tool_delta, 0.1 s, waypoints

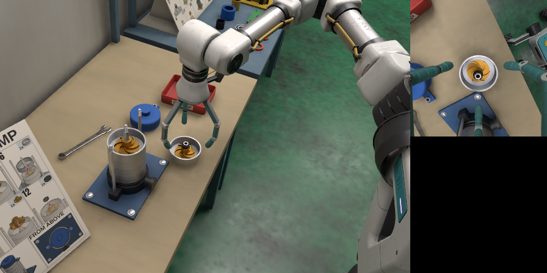R 39 720 701, 0 100 0, 16 0 -99, 106, tips 0 -60 200, 51 29 200, -51 30 199. Base. Camera 1573, 9 71 70, 99 -12 0

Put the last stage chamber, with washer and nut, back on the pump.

R500502546500500500501t500500500i500500500m500500500 B500500500
